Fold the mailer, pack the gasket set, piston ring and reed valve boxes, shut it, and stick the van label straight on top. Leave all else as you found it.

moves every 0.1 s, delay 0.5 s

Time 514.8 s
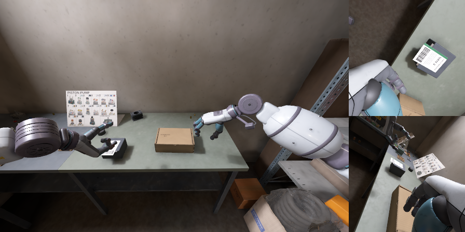C533 R533605362487598513405484527053t521521653i530594654m506595654e640584272 L415599350542519589500402521055t522496653i522397655m509445593e321544225 E500533

L482535490t500490500i500505500
L489539497t500490500i500504500
L495541502t500490500
L498542504t501498499i501505499
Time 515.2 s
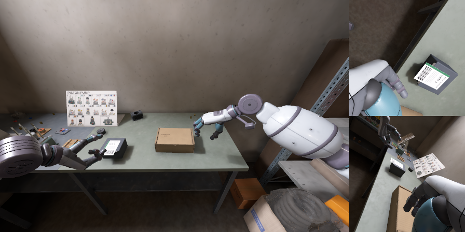C533 R533605362487598513405484527053t521521653i530594654m506595654e640584272 L404608342542519589500402521035t521484653i522411655m509445593e320550209 E500533

L500533503t501487497i502516496m500500497
L500517501t500499500i500499500m500500501
Lt499499501
Lt500499501i500498501m500500501
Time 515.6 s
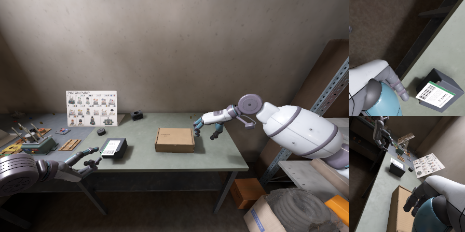C533 R533605362487598513405484527053t521521653i530594654m506595654e640584272 L398623340541519589500402520020t521472653i523417655m509445593e320551208 E500533

Lt501487497i502513497m500500496
Lt500499500i500499500m499500500
Li499493501m500500501
L500500501t499507502m500500502
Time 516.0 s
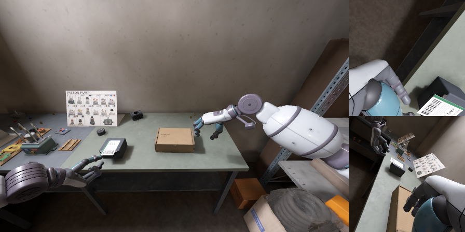C533 R533605362487598513405484527053t521521653i530594654m506595654e640584272 L398632341541519589500402521013t522467653i523420654m509445593e320550212 E500533

L500500501m500500501
hold
Lt500501500
hold
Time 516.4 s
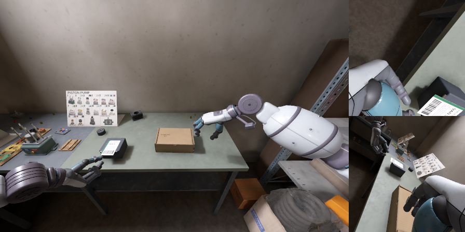C533 R533605362487598513405484527053t521521653i530594654m506595654e640584272 L398632341541519589500402521009t522463652i524422654m508445592e320550212 E500533

hold
L497507512
L495512524500501500500
L495514530
L496510527
L498505522
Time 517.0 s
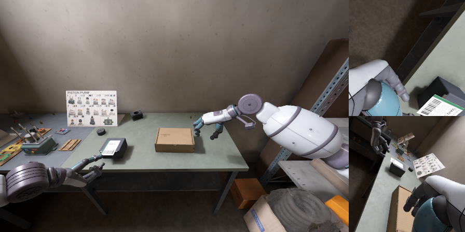C533 R533605362487598513405484527053t521521653i530594654m506595654e640584272 L398632341541519589500402521015t521466653i523417654m508445593e320550213 E500533

L499501518e503501517
L500499511
L500500504
hold
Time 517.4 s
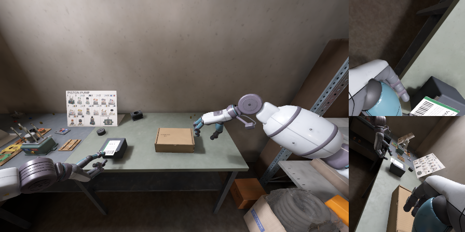C533 R533605362487598513405484527053t521521653i530594654m506595654e640584272 L396636351542519589500402521015t521466653i523417654m508445593e321549224 E500533

hold
hold
hold
hold
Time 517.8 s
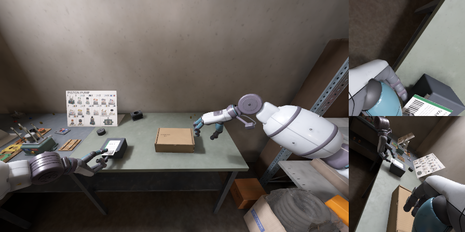C533 R533605362487598513405484527053t521521653i530594654m506595654e640584272 L396636356542519589500402521015t521466653i523417654m508445593e322549229 E500533

L500500499
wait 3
Rt500502500i500499500m500499500 Lt500498500
Rt500505500i500496500m500495500 Lt500495500i500503500
Rt500508500i500492500m500492500
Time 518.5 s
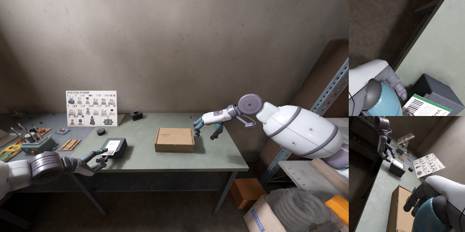C533 R533605362487598513405484527053t521521653i530594654m506595654e640584272 L396636356542519589500402521015t521466653i523417654m508445593e322549228 E500533

Rt500511500i500490500m500490500 Lt500496500i500504500
Rt500501500i499500500m500501500 Lt500496500i500504500
Rt501504499i500498500m500499500 Lt500496500
Rt501500500i500499500m500498500 Lt500496500i501504500
Rt500503500i500496500 Lt500496500i501504500
Rt500503500i500496500m500496500 Lt500496500
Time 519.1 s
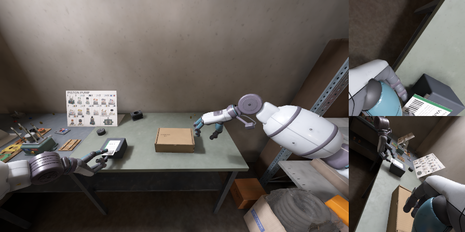C533 R533605362487598513405484527042t521526653i530589654m506589654e640584272 L396636356542519589500402521009t521462653i523420655m508445593e322549228 E500533

Rt500504500i500496500m500497500 Lt500496500i500504500
Rt500502500i500499500m500499500 Lt500496500i500504500
Rt500499500 Lt500496500
Lt499496500i500504500
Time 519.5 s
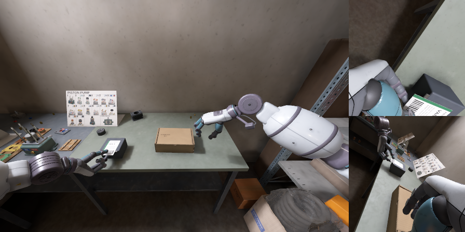C533 R533605362487598513405484527035t522530653i530586654m506586654e640584272 L396636356542519589500402521003t522458653i524424655m508445593e322549228 E500533

Rt500502500i500498500m500499500 Lt499496500i500504500
Rt500501500i500499500 Lt500497500i501504500
Rm501500500 Lt500500499i500503500
Rt500504500i500498500m500498500 Lt501497499i501503499m500500499
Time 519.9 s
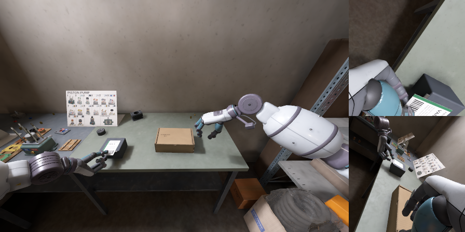C533 R533605362487598513405484527028t522534653i530582654m506583654e640584272 L396636356542519589500402521000t522453653i524429655m508445593e322549228 E500533

Rt499500500i500501500m500501500 Lt501493497i501506497m500501496
R499500504t500503500i500498500m500499500 L500499499i501505498
R493500522499496499500t500499500i500501500 L500489495i501505498m500500496
R486500542497493498500 L500477490i501506498m500500496
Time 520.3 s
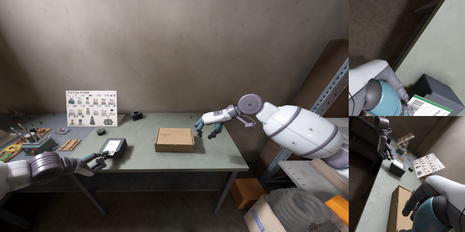C533 R533605362487598513405484527027t522534653i530582654m506582654e640584272 L396636356542519589500402521000t521450654i525432655m508445593e322549228 E500533

R481500554496491498500 L500464485m500500496
R481499557497491498500m500501500 L501455486m500500496
R481499557497490497500e449491551 L511453489
R482499556497490497500e446485550 L524457494500501499500m500500496
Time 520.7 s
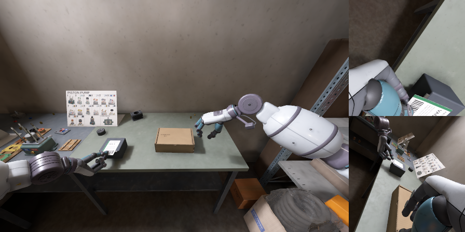C533 R532605363487598513405484527025t522536653i530581654m506582654e638584275 L396636356542519589500402521000t522449653i525432655m508446589e321549228 E500533

R482500557497491497500e442481548 L540474505
R483501554498492497500e443480543 L551491516499501498500m500500496
R488501536499495498500 L557502521
R495500516 L557503521499500498500m500499498
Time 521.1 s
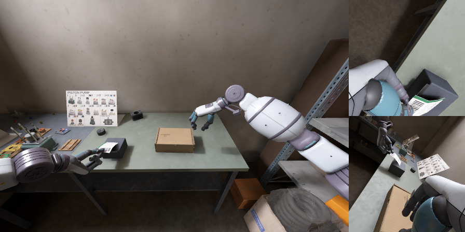C533 R526605384488599506402487515026t522535653i530582654m506581654e619584296 L397621350541519589500402521000t522449652i525433655m508446585e321548216 E500533

R501499501501500499500 L558501519499500498500e517492565
L558499518499500498500e521491565
L557501519499500498500e525493564
L556503521498501498500
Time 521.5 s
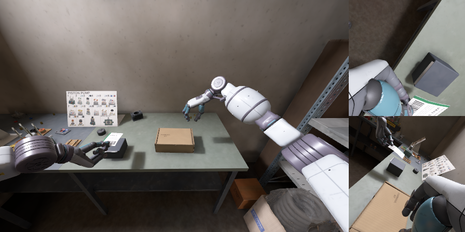C533 R519605405491600500400491503027t522535653i530582654m506582654e598578313 L413612353542519588499402522000t522449652i525433655m508446580e322546232 E500533

R499500502 L556502522
L556502521499500498500e534502556
L557502519499500498500e537502554
L557501519e539502551
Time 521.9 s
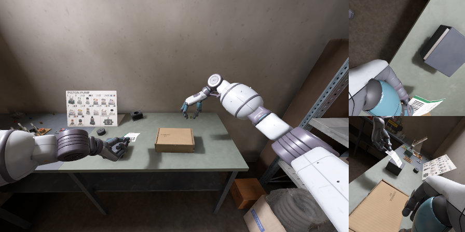C533 R518604407491600500400491503027t522535653i530582654m506582654e597577313 L436613361543519588496403523000t522449652i525433655m508445579e330543259 E500533

L557502519499501499500e541505548
L556502520499500498500e543504545
L556503520498500498500e544505542
L552501519e543505537
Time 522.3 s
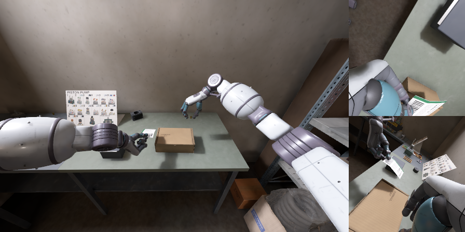C533 R518605407492600500400492503027t522535653i530582654m506582654e598577313 L459614369544520588493403525000t522449652i525433655m508445579e344543281 E500533

L534500512499500499500e527503522
L514500504
hold
hold
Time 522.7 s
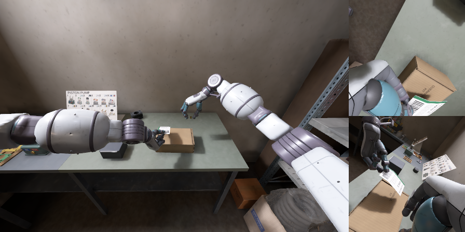C533 R518605407492600500400492503027t522535653i530582654m506582654e597577313 L481615377544520587491404527000t522449652i525433655m508445579e361545300 E500533

hold
hold
hold
L500500501
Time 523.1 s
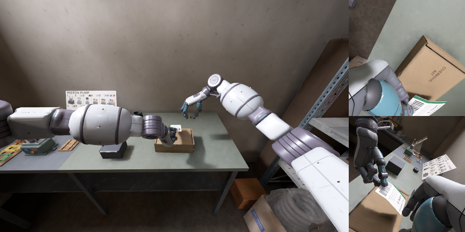C533 R518605407491600500400491503027t522535653i530582654m506582654e597577313 L493615382544521587491404528000t522449652i525433655m508445579e369546306 E500533

R500500500
hold
hold
hold
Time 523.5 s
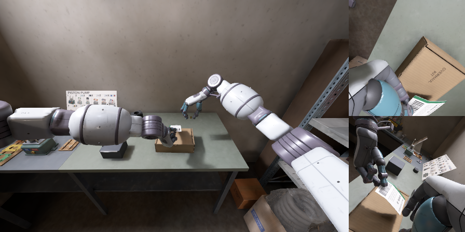C533 R518605407491600500400491503027t522535653i530582654m506582654e597577313 L493615382545521587490404528000t522449652i525433655m508445579e369546306 E500533

R482509497500500498500 L499509503497502501500
R463517493500500496500 L498517507492503501500
R449523490500499495500 L497521508488502501500e510491507
R452522492500500496500 L497518508487501501500
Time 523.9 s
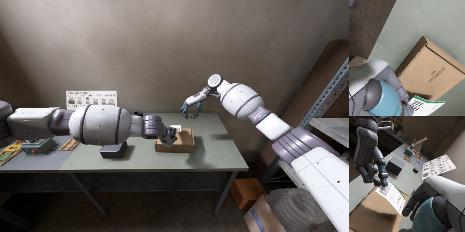C533 R519605407491600500400491503027t522535653i530582654m506582654e597577313 L493615382545521587490404528000t522449652i525433655m508445579e369546306 E500533

R458525491500500496500 L499515506485501501500
R469527490500500497500 L500512505484501501500
R482528490e494511498 L501510503484500501500
R493528491e502512495 L501509501486500501500
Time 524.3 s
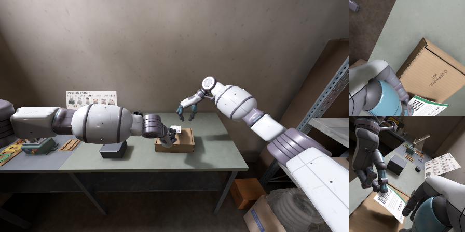C533 R507610405496600500400496502027t522535653i530582654m506582654e592579315 L493621384547529584492407537000t522449652i525433655m508445579e371545307 E500533

R499523495 L501505501491500500500
R500520496
R500513499 L500500500
R500512500
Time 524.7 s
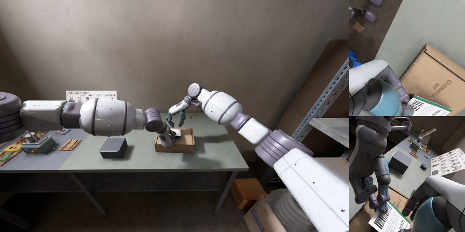C533 R494621401500600500400500502027t522535653i530582654m506582654e586584316 L493627385547546575494417555000t522449652i525433655m508445579e375543310 E500533

R500513500
R500513500
R501511500 Lt501495499i501507498m500499499
hold
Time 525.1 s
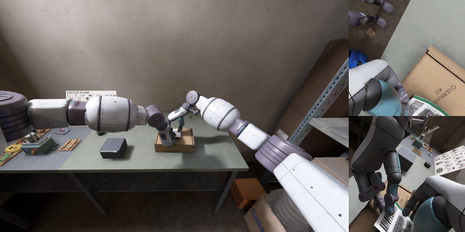C533 R494629399500600500400500502027t522535653i530582654m506582654e586588314 L493628385547552571494422562000t522449652i525433655m508445579e376543311 E500533

Rt499503500i500498500m500499500
Rt500506499i500496499m500498500
hold
Rt500507499i500496499 Lt500498499i500504498
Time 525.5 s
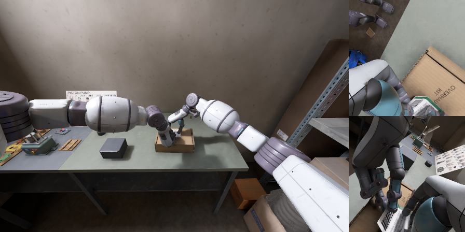C533 R493632399500600500400500502027t522535653i530582654m506582654e586589314 L493629385547552571494422562000t522449652i525431655m508445579e377543312 E500533

R499510500 L500497501t500499500i500499500
Rt500505499 L500496501t500501500
R499510500t499504499i500501500 Li500499500
Rt499503500 L500498499t500502500
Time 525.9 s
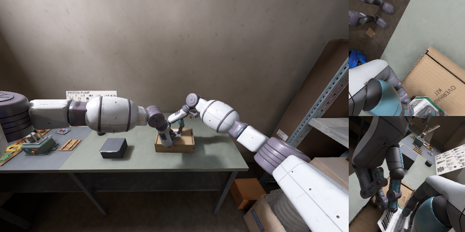C533 R494632400500600500400500502023t522536653i530579654m506581654e586589314 L493629385547552571494422562000t522449653i525432655m508444578e377543312 E500533

Rt499502500i500502501 L500498497t500502500i500500499
L500498496t500506500i500497499m500500501
Rt499501500 L500499494t500507500i499496499m500500502
Rt499500500m500501501 L500499492m500501505e497495498
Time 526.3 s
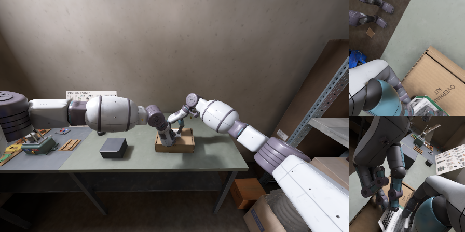C533 R494632400501600501400501502022t522536653i530577653m506580654e586589314 L492628386547552571494421562000t522450653i525429656m508444578e377543312 E500533

Ri500502500 L500498490m500501507
L501497490t500502500m500503508
Rt497500500 L500498489i499502498m500501508
L500498488i499503498m500500506
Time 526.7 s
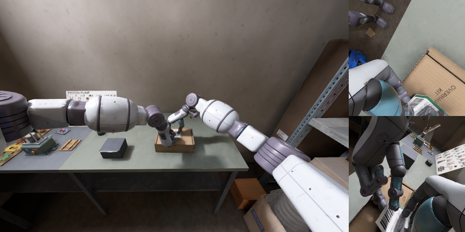C533 R494632400501600500400501502023t523536653i530579654m506580654e586589314 L492628385547552571494421561001t522455653i525423656m508444579e376543311 E500533

L500498486i499504499m500500503
Rt494501500i500500501 L500498485m500499503
Rt495502500 L498500489i500502501
Ri500499500m500501500 L500502490
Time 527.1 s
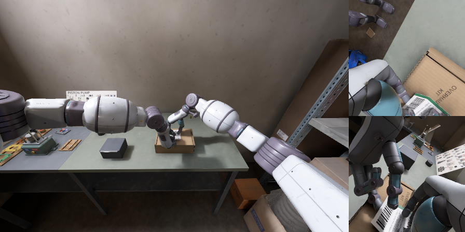C533 R493632399500600500400500502023t526536653i530580654m506579654e586589314 L492628382547552572494421561003t522458653i524422655m508447588e375542311 E500533

Rt495501500 L500502488
Rt495500500i500501500 L500501489
Rt495499500 L499501495
Rm500501501 Li500499500
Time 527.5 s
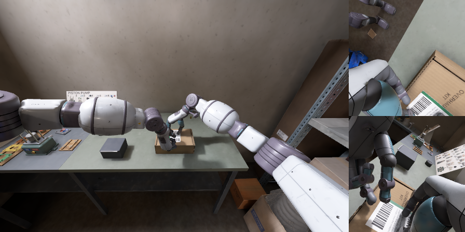C533 R493632400500600500400500503022t526537653i530580654m506580654e586590314 L492628377547552572494421561003t522458653i524425655m509446593e373542310 E500533

hold
Rt495499500
hold
hold
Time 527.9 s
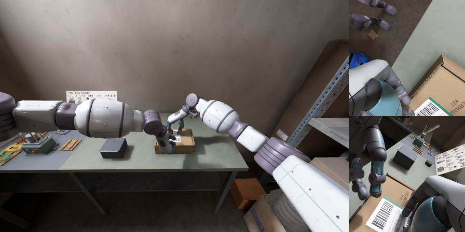C533 R493632400500600500400500503022t526537653i530580654m506580654e586589314 L492627372547552572494421561002t522458653i524426655m508445593e372542309 E500533

Rt495498500
L499502503
hold
Rt496500500
Rt496501500i500500501
Rm500501500
L500499501e500495500
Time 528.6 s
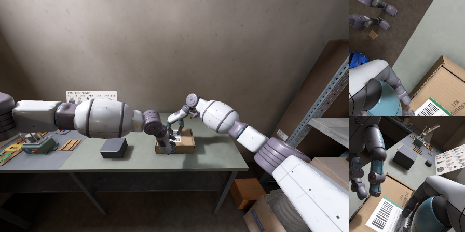C533 R493632400500600500400500502023t526537653i530580654m506580654e586589314 L492628372547552571494421561003t522459653i524425655m508445593e372542309 E500533

Ri500501500 L500488495e498489498
R501509502t496500500 L497476488501500500500e492484493
R501501502 L485469488503499501500
R501492500i500501500 L472470491506497503500
R500487492t496499500 L461473496509496504500
R498486481500499500500t497497501i500502501m500501501 L457474497510496504500e468486470
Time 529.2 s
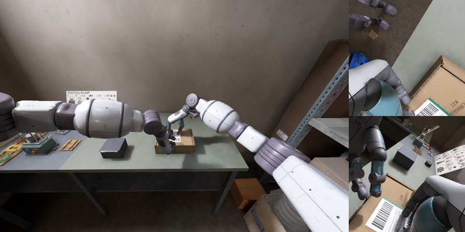C533 R493631399499600500400499502023t526536653i530579654m506581654e586590314 L492627372547552571494421561003t522459653i524425655m508445593e371540308 E500533

R498493472500498500500 L455475497511495503500e469488468
R498498470500498500500i500501500 L456475498511495503500
R498506474500498500500e515506491 L456477498511495504500
R499511482 L455476500511495504500
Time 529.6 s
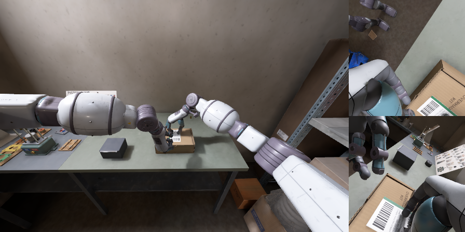C533 R494630399500600500400500502023t523537653i530580654m506581654e587588313 L484615367544549576494418556003t522459653i524425655m508445593e362533299 E500533

R499515491 L455476500511495504500
R500516496 L455476499511495504500e474502463
R500510500 L456475499511496504500e476499462
R501503500 L458477499510496504500
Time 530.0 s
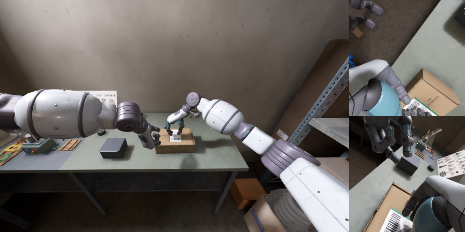C533 R493627388500600501400500500027t521534654i530582655m506582655e594591310 L466604367537538585495410543003t522459653i524425655m508445593e349530286 E500533

R500495502t501501500 L473486500506497503500
R500486505 L489496501503498501500
R500485517
R501492527
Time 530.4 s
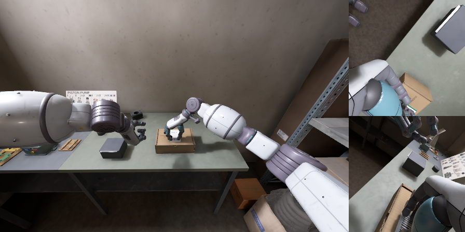C533 R492631385500600501400500500028t521534654i530582654m506582655e595592308 L448593367530526592498404528003t522459653i524425655m508445593e338530271 E500533

R500498533
R499500533
R499504529
R500509522
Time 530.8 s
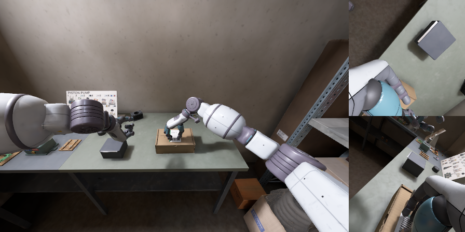C533 R492628386500600501400500499027t521535654i530582654m506582655e594591310 L438588367526520595500402520003t522459653i524425655m508445593e335532265 E500533

R501514512e491499504
R500515505e497501501
R500511501e500502500
Rt499499500e500503499
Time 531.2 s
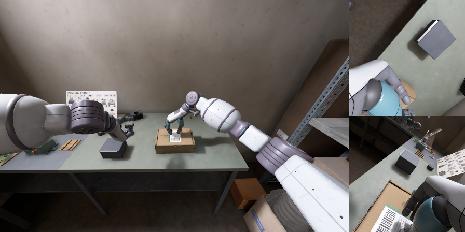C533 R492627399499600500400499499026t522535654i530582654m506582655e584588315 L438589367526520595500402520003t522459653i524425655m508445593e335532265 E500533

hold
hold
hold
hold
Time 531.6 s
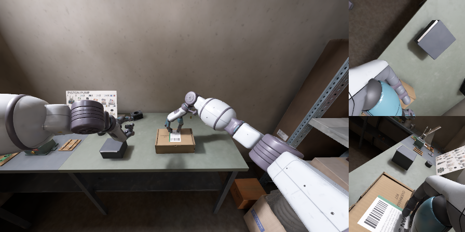C533 R492631403500600500400500499026t522535654i530582654m506582654e581587316 L438588367526520595500402520003t522459653i524425655m508445593e334532265 E500533

hold
Rm499501500
L500500501
hold
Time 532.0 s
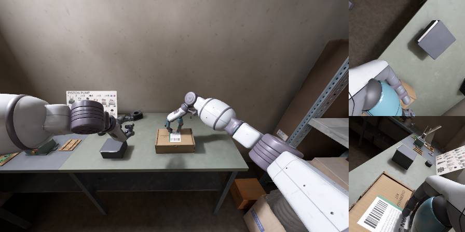C533 R492631404500600500400500500027t522534653i530582654m506581654e581587317 L438589367526520595500402520003t522459653i524425655m508445593e334532265 E500533

Rt499500500
Rm500501501
hold
Rm501501501
R501504500t499498500i500502501m501503501 Lt500502500i500498500
R501491500t498493500i500506501m501508501 Lt499506500i499494500
R503475499t498488499i500510500m500512500 Lt500509500i499491500
R512462495501503502500t500488500i500512500m500513500 Lt500511500i499489500
R525461490502506503500t501489500i500511499m500510499 Lt500512500i498489500
R537467485503509503500t501490501i500510500m500509500 Lt500512500i498489499
R543469483504510504500t501490500i500510500m500509500e553497476 Lt500512500i499489499
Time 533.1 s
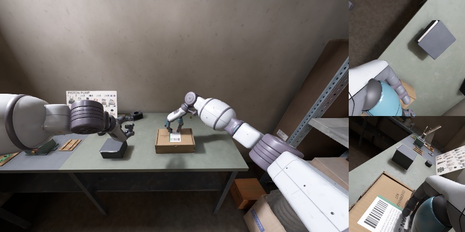C533 R493631403500600500400500500031t521533653i530584655m506584655e582587316 L438588367526520595500402520006t522460653i524423655m508445593e334532265 E500533

R545471482504510504500t500489500i500510500m500510500e554496472 Lt500508500
R545471483503510505500t500489500i500511500m500510500e551496470 Li500496500
R543471483503510505500t500490500i500509500m500509500e547496469
R544472482503510505500t500494500e545495468
